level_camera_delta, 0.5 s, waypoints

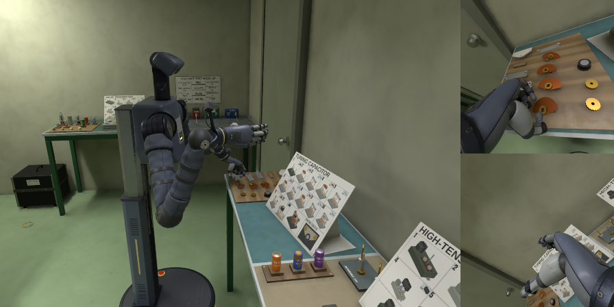R 67 256 1077, 33 4 94, 95 1 -33, 96, tips 15 -12 123, 21 106 124, 4 106 125, -13 107 122, -28 104 102. L 39 667 1561, 9 97 -23, -87 -3 -49, 17, tips 17 -25 106, 17 -69 108, 6 -44 74, -9 -40 66, -21 -39 59. Base. Camera 711, 0 32 95, 100 0 0

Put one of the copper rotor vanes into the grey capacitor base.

R500500500 L503540498496501497499t500500500i500501500m500500500r500500500l500500500
